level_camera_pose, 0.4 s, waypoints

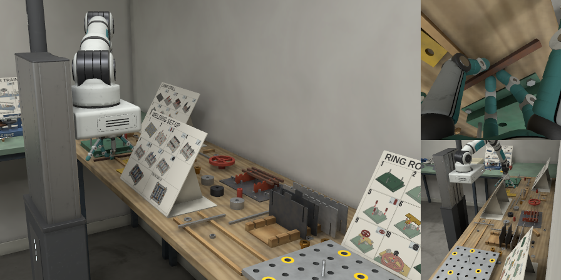R -443 639 2005, 0 100 0, -50 0 86, 17, tips 0 -16 146, 112 -37 130, 10 14 146, -10 13 146, -113 -37 129. Base. Camera 654, 0 27 96, 100 -1 0
R389660751500600500450500586017t500500500i500500500m500500500r500500500l500500500 B500500500

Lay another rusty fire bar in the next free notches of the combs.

R389660751499600500450500587012t500503501i499501501m498497501r503497501 B500501500
